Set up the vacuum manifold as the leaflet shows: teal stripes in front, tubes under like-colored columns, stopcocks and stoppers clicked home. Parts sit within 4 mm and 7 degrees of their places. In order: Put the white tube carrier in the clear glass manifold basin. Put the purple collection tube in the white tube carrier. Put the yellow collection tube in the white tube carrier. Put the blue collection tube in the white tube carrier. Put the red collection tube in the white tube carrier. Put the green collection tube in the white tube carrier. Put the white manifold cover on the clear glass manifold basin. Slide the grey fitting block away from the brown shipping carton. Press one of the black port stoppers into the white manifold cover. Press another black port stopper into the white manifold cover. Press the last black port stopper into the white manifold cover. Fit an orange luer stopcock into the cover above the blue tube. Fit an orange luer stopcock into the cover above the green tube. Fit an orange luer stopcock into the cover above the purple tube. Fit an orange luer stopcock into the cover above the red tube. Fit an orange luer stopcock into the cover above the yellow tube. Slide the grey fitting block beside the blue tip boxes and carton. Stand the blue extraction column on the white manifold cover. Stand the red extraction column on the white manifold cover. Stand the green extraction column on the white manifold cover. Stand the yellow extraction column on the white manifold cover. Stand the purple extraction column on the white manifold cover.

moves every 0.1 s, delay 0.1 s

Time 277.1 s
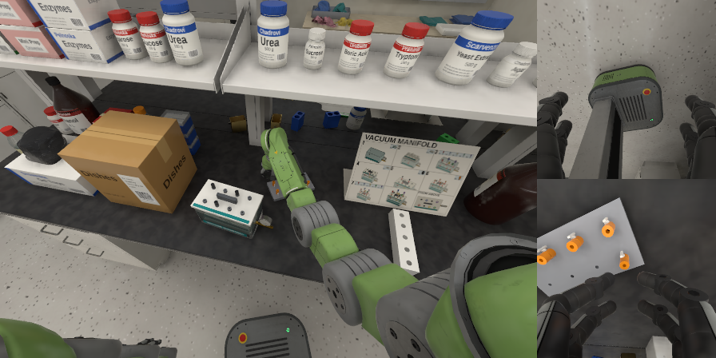C551 R507676397501597525400500504024t519480646i518520647m482520647r482480647e529617307 L390747232529596497512500599126t518574647i518426647m482426647r482574647e437647236 E492551

hold
hold
R501507499
R501515499
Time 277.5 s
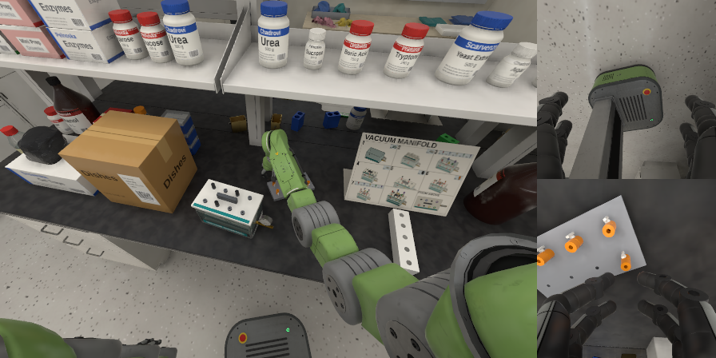C551 R507678398501597526400500504024t519480646i518520647m482520647r482480647e529617308 L390747233529596497512500599126t518574647i518426647m482426647r482574647e438647236 E492551

R501517499
R500514499t500502500i500497500m500497500r500503500
R501510498t500505500i500495500m500495500r500505500
R501506498i500495500m500495500r500505500
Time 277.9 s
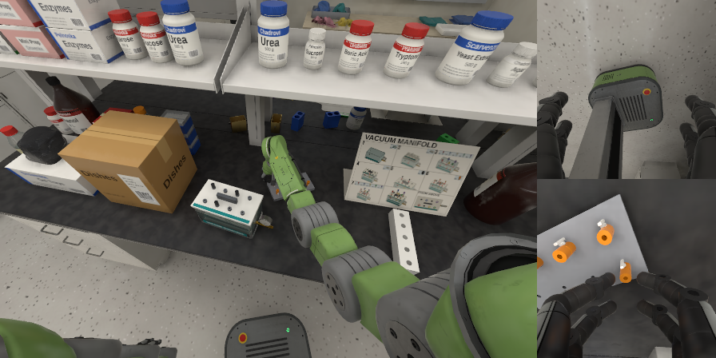C551 R506683397502597526400500504020t519482646i518518647m482518647r482482647e529618307 L390747232529596497512500599126t518574647i518426647m482426647r482574647e437647236 E492551

R501502499t500505500i500495500m500495500r500505500
Rt500505500i500495500m500495500r500505500
Rt500505500i500495500m500495500r500505500
Rt499500500i500498500m500495500r500505500
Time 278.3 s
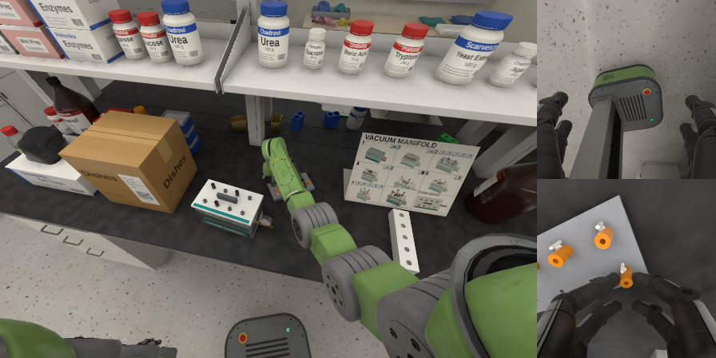C551 R506684397501597526400500504010t519487647i518513647m482512647r482488647e529618308 L390747233529596497512500599126t518574647i518426647m482426647r482574647e438647236 E492551

Rt500499500i500500499m500495500r500505500
Rm500495500r500505500
Rm500495500r500506500
Rt500505498i500492498m500495497r500505497
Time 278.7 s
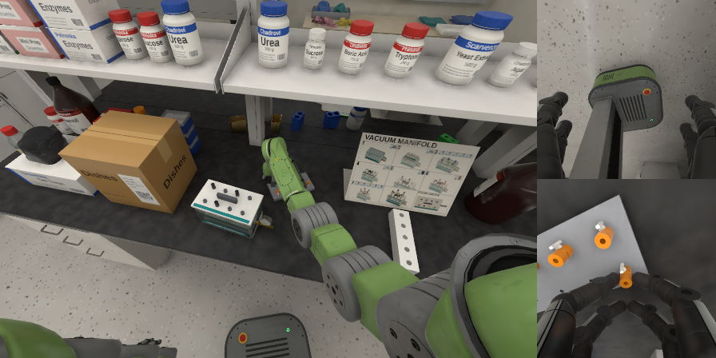C551 R506684397501597526400500504012t519486647i518514646m482507647r482493647e529618307 L390747232529596497512500599126t518574647i518426647m482426647r482574647e437647236 E492551

Rt500510496i500486495m500489494r500511494
Rt500513494i500482492m500485491r500515491
R501497499t500512495i500484493
R501493499i500483493m500486493r500514493
